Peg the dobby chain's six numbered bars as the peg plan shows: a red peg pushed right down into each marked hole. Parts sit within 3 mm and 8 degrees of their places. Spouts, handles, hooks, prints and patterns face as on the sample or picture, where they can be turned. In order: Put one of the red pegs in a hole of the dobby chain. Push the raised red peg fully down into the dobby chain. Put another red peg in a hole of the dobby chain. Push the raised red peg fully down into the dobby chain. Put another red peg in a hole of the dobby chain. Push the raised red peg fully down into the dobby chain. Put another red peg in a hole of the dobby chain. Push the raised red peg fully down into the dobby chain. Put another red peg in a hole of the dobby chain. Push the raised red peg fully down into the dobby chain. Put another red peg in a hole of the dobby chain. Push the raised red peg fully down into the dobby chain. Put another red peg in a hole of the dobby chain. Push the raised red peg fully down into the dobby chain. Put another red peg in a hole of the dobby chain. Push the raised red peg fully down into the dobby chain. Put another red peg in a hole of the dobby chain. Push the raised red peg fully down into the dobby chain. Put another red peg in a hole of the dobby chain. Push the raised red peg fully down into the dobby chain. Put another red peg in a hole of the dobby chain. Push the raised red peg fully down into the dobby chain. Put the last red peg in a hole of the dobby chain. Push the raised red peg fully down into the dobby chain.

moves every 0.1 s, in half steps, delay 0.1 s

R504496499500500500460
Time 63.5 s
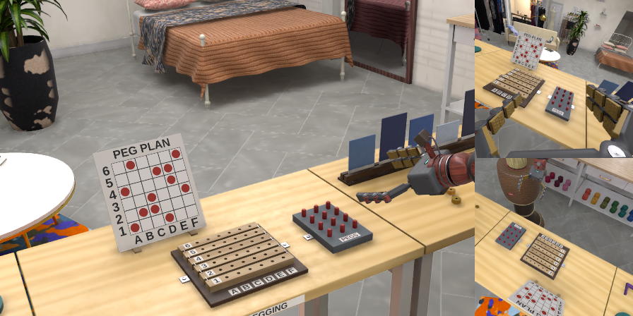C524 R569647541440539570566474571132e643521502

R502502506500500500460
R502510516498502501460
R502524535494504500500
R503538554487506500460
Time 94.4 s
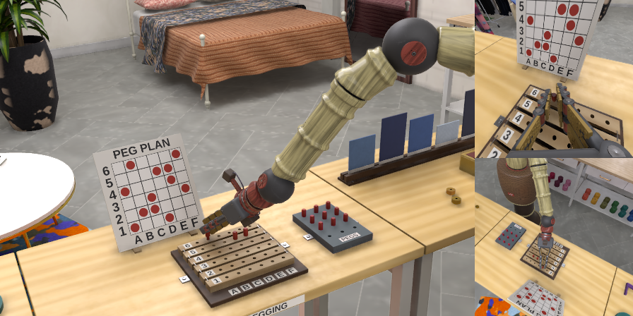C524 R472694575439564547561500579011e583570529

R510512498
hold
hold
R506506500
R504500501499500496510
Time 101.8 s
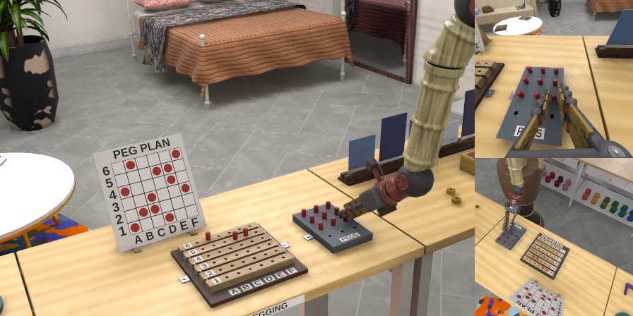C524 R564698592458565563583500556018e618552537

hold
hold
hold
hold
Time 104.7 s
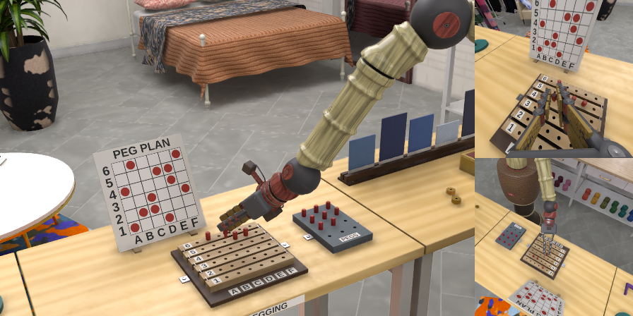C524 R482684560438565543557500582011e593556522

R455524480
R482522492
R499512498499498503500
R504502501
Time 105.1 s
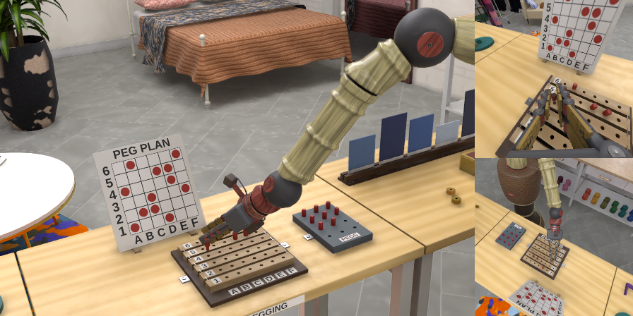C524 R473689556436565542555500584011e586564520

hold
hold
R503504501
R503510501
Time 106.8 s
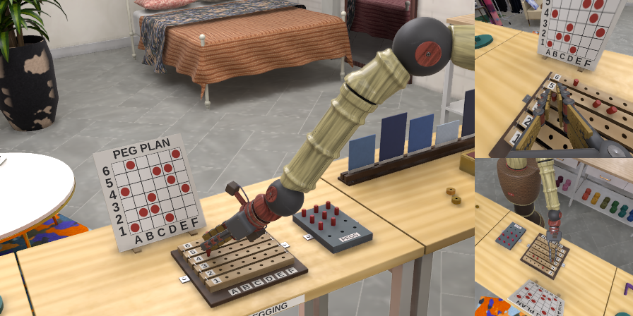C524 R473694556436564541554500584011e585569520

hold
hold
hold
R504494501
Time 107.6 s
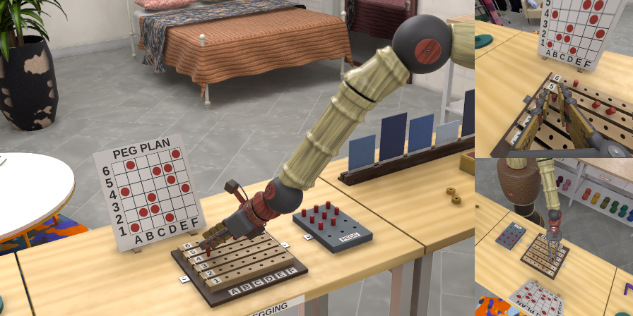C524 R473692556436565541554500584015e586567520

R500478500
R498488501
R496494499
R496496499
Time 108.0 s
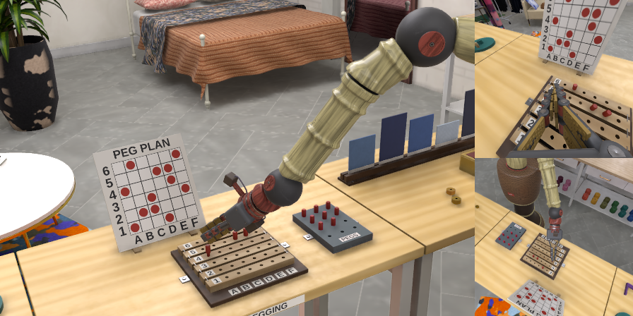C524 R472688556436565541554500584000e586564520

R497498499
R500500500
R502502499
R504508499
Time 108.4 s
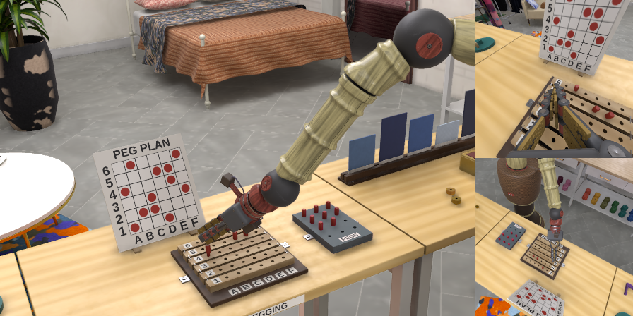C524 R471689556436565541554500584000e586565520

R504516501
R507526502
R511540500
R513550500
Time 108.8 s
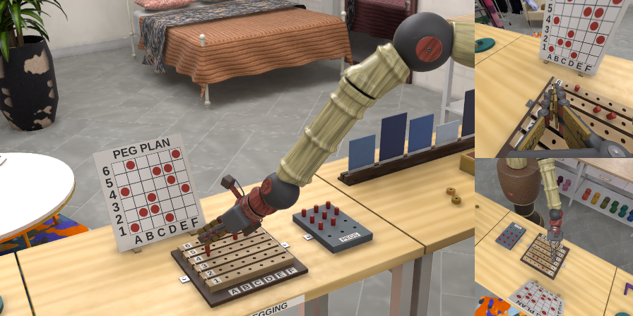C524 R471690556435564542554500584000e585567520

R515550499
R515548501
hold
hold
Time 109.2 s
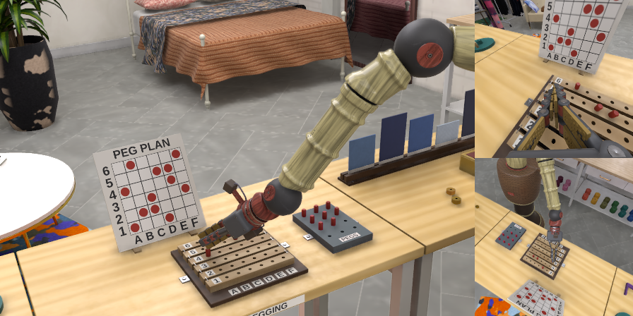C524 R471692556434562542554501584000e584570520

R509536501
R507520502497500492518
R505492502
R508466505
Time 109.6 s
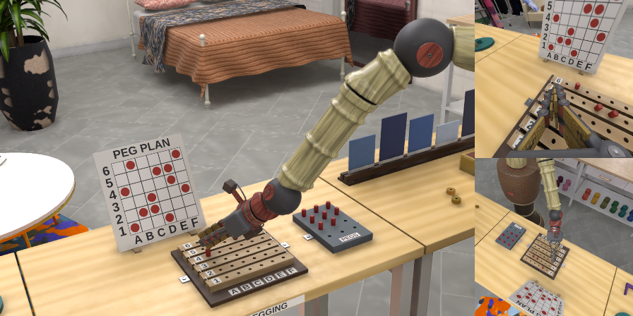C524 R471692556436564542554500584000e584568520

R535452515498502501500
R568450522499506503500
R596472531500508500500
R604488539500510500500
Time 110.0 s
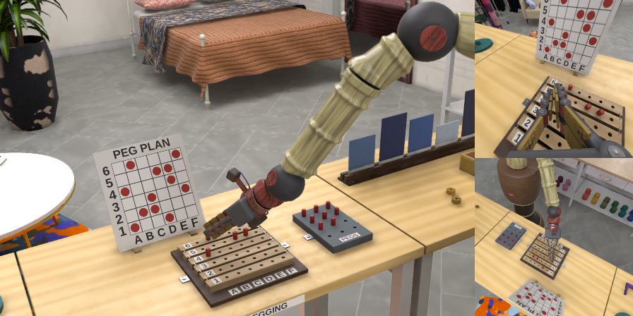C524 R480685559437565543556500583009e593558522

R607500542500514500500
R606500540500516500500
R606498540501516497500
R609498541501516497500
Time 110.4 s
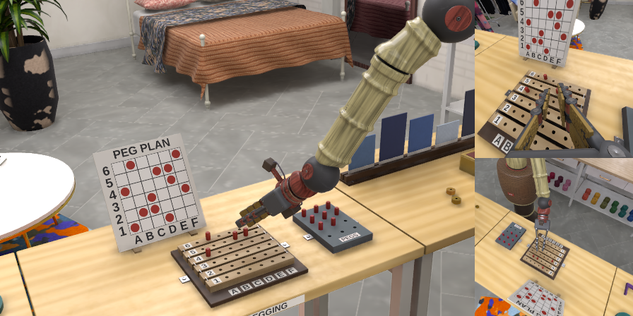C524 R501684568441565548564501577018e603552524

R609498541499516498500
R609498541499516498500
R609498541500516500500
R609498541502516499500
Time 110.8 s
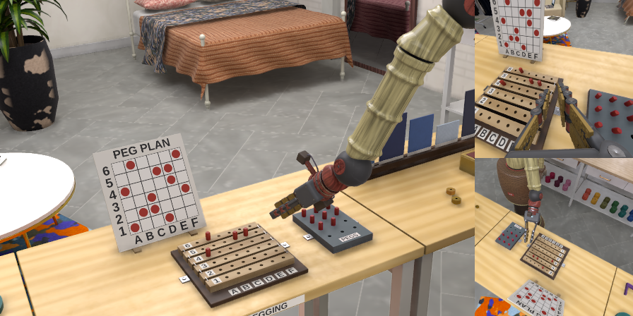C524 R521684575446566553570500571018e610548526

R606498540501514497500
R604500541499512498500
R601512538499512498500
R589522534500510500500
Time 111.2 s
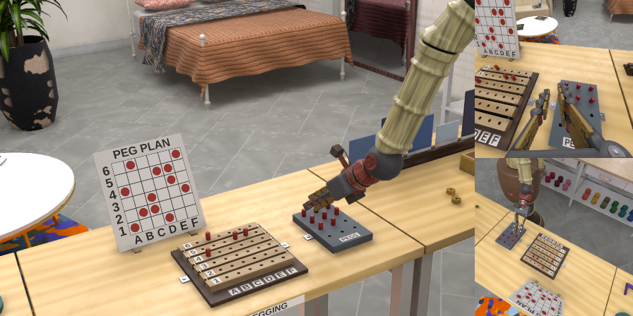C524 R545685584452566558577501564018e622544530

R557528522502506499500
R527528509502504499500
R507516502
R504506499
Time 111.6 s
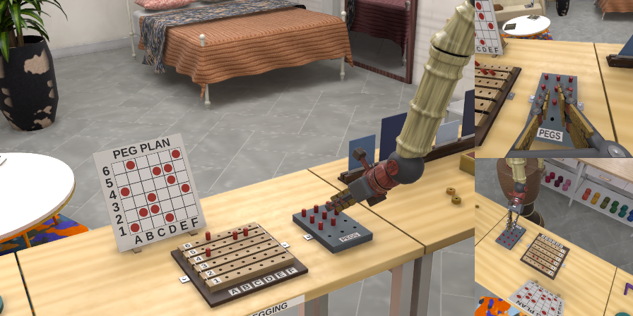C524 R555691588454566560580500561018e621548532

Re480494509
hold
hold
R503502501
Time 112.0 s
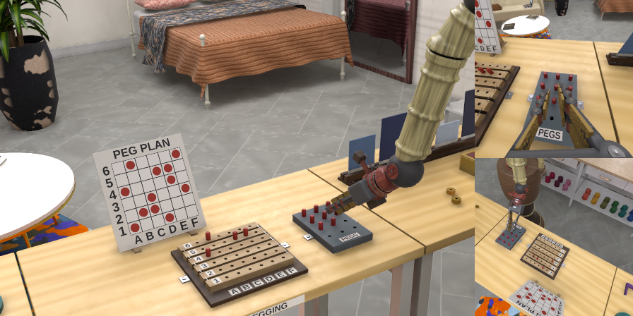C524 R556691588455566560580500560018e620547533

R502510499
R502522499e474518510
R502528499
R503524501
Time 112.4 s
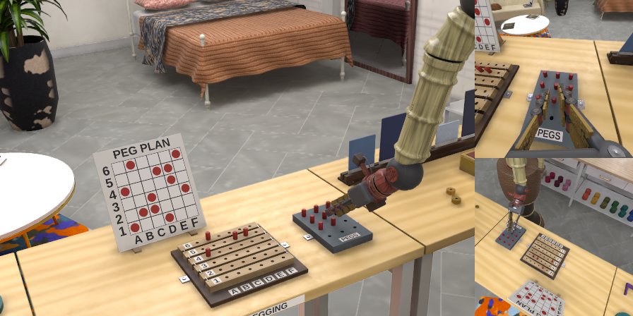C524 R555694588455566560580500560018e618549534

R504516499
R504504499
hold
hold
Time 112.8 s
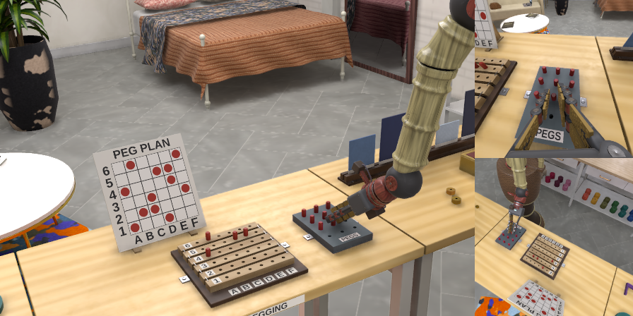C524 R555698588455566560580500560018e615553535

R502496499500500500482
hold
hold
hold
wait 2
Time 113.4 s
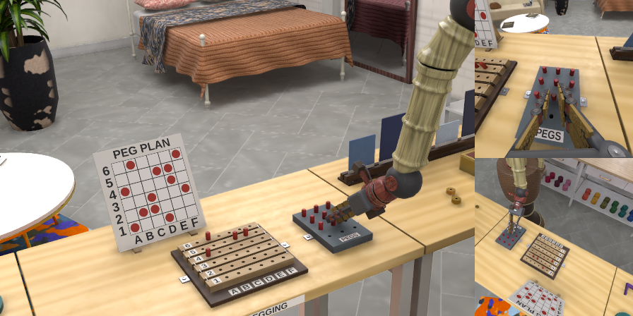C524 R555698588455566560580500560013e615553535

hold
hold
hold
hold
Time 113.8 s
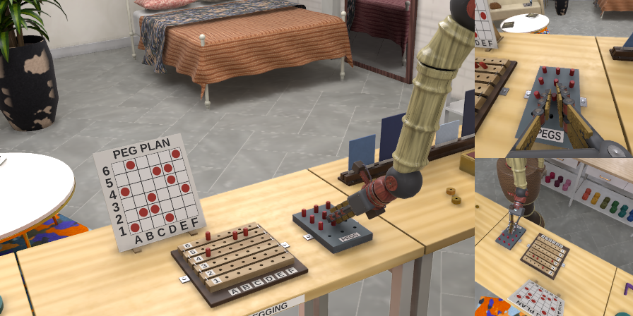C524 R555698588455566560580500560011e615553535

R503484501
R502470499
R498446501
R489432500500498500500
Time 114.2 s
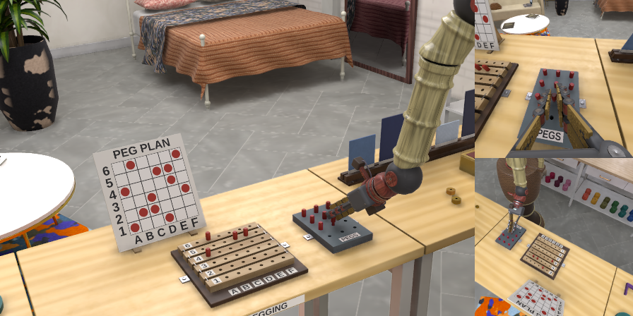C524 R555693588455566560580500560011e618548534

R462434501500496500500
R434452501500494500500
R407476502500494500500
R394490500500492500500
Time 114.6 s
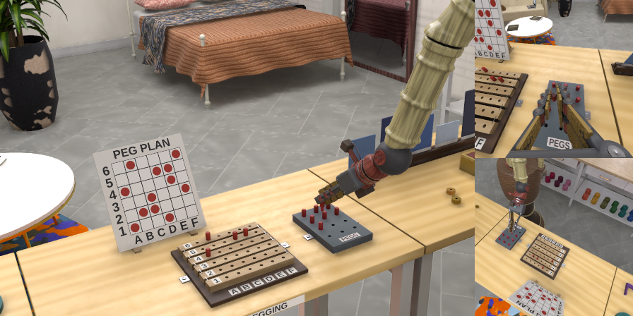C524 R542683588453566559578499563011e618543532

R389496500498490501500
R391494499499488503500
R393494498501488502500
R396496500501490502500
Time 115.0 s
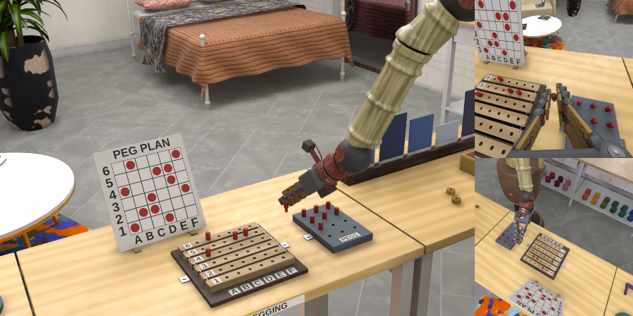C524 R518683588449566555573499568011e607548533

R400506500501492502500
R413518500499492503500
R446526498
R478524499
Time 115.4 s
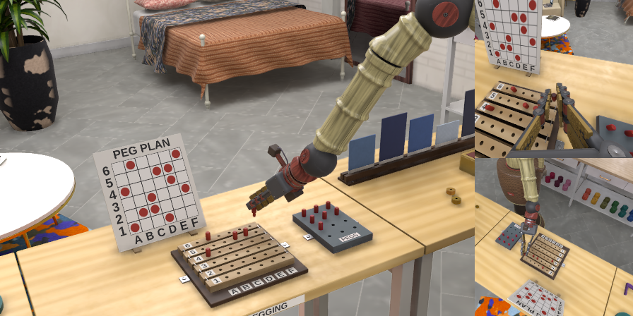C524 R501686589447566552570500571011e599554534

R499512498
hold
R504496501
hold
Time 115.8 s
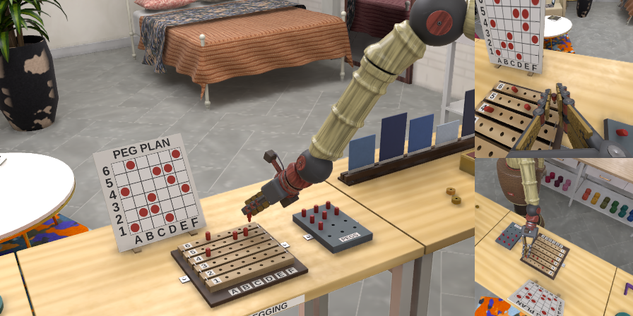C524 R499689589446566552570500572011e597558535

hold
hold
R502502499
R502508499
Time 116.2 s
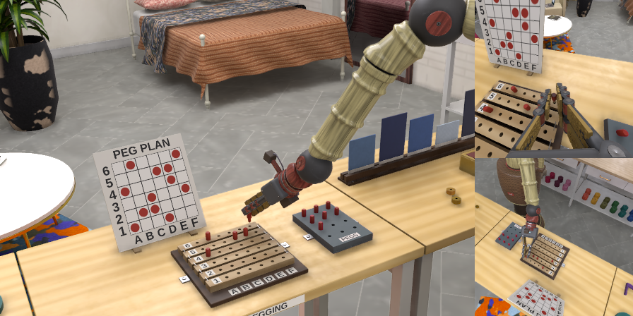C524 R499690589446566552570500572011e596559535

R503516501
R503516501
R506514500
R508510497
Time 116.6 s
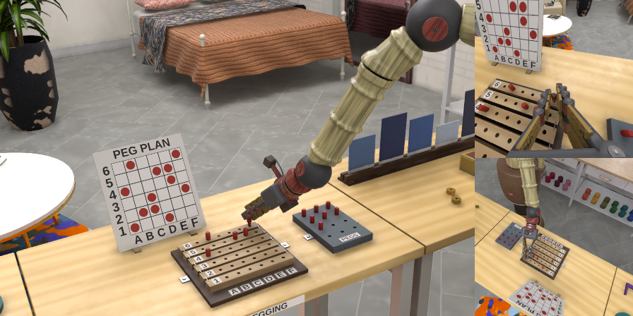C524 R499693589446566552570500572011e595562535

R509514497
R509514497
R509510497
hold
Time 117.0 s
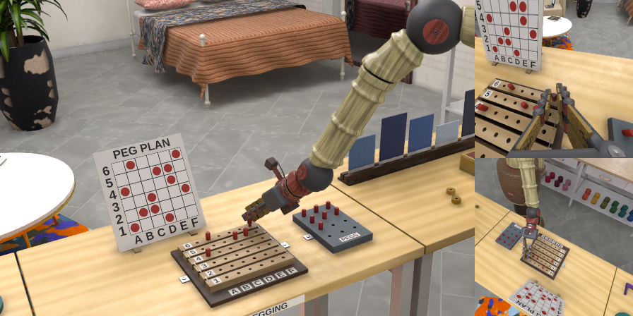C524 R499694589445565553570501572011e595563535

hold
R506504498
R502500499499500496510
R502498499499500498507
hold
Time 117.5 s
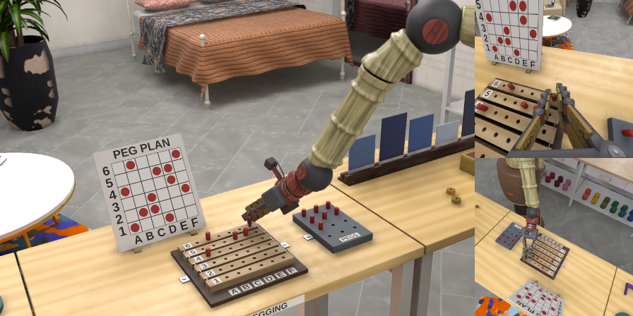C524 R499694589446566553570500572011e595562535

hold
hold
hold
R504492501
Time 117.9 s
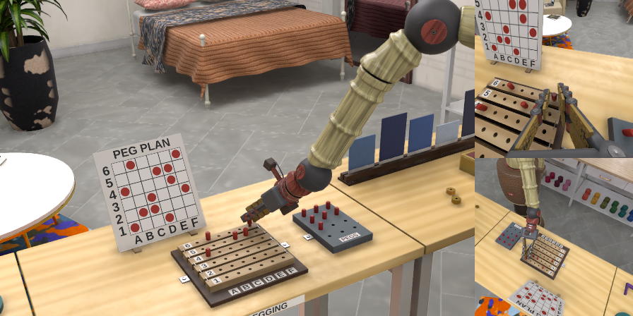C524 R499695589446566552570500572018e595563535

R504484501
R504476501500500500482
R504470499
R502472499
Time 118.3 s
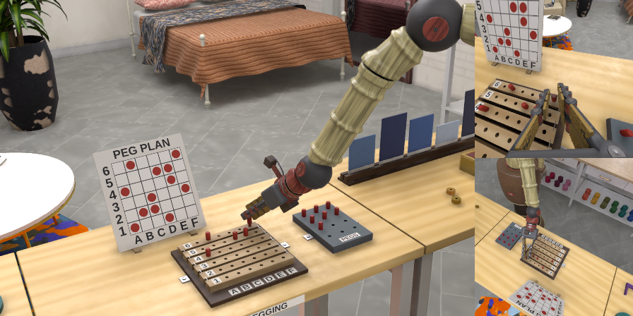C524 R499692589446566552570500572012e596560535

R498478501
R496488501
R494494502
R492496503
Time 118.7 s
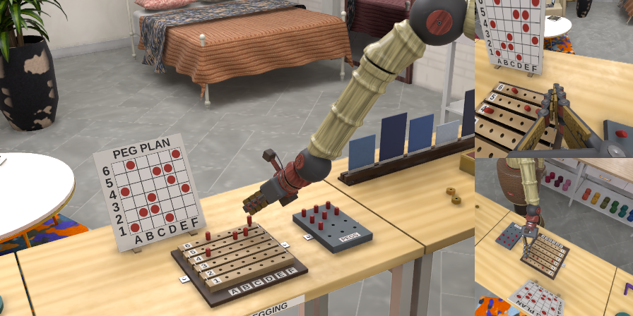C524 R498689589446566552570500572000e596558535

R496498501
R500500500
R502504499
R503508501
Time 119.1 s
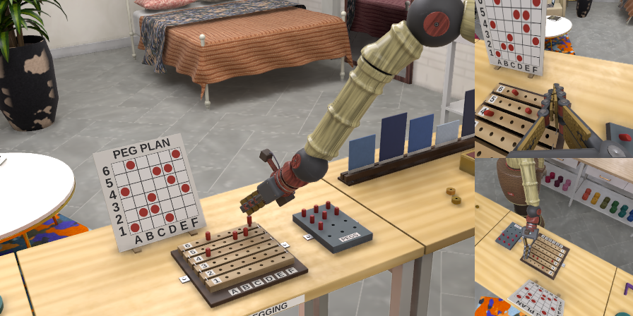C524 R497689589446566552570500572000e595559535

R506514500
R512524498
R513536495
R513542495
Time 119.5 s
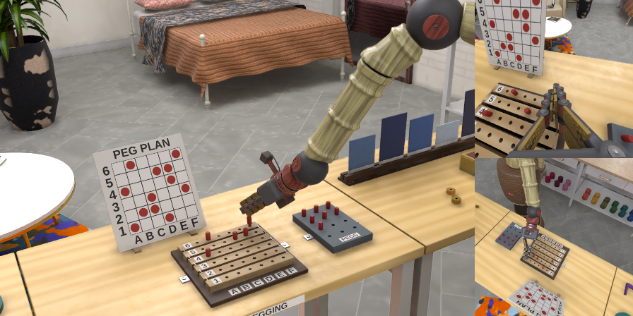C524 R497691590445565553570500572000e595562535

R514544497
R515542499
R515544499
hold
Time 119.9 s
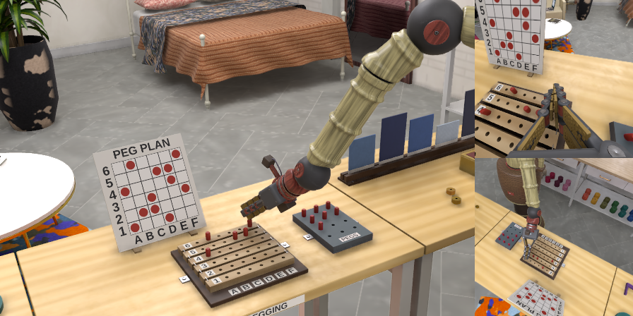C524 R497692589444564554570501572000e594563535

hold
R511532500
R509518501496498495518
R507494502
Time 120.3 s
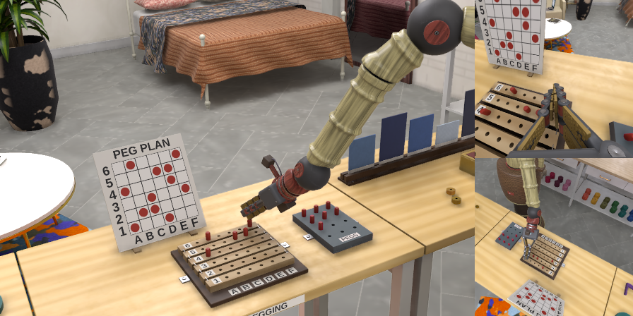C524 R497692589445564553570500572000e594563535

R509468501497500497500
R532454499
R559450493500504500500
R589470487500506500500
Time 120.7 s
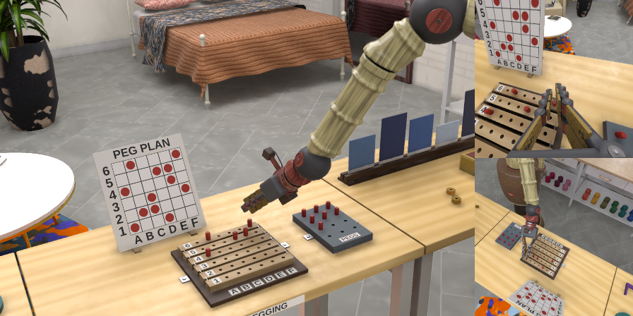C524 R503686589447566553570500571016e600555534

R601486487500506500500
R606498487500506500500
R605500490500506500500
R605500490500508500500
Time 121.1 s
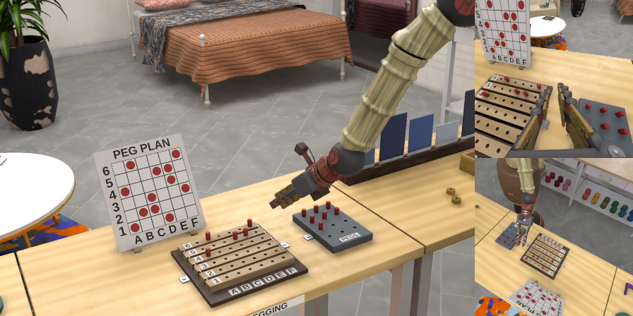C524 R521684586448566554572500569018e608549532

R605502490499508498500
R597512490499506498500
R582524491500504500500
R554530495
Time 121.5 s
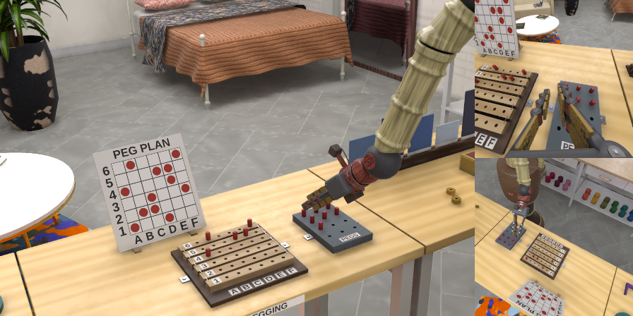C524 R543687584450566556575501566018e619546531

R525526497
R506514500
R504504499499502498500
hold
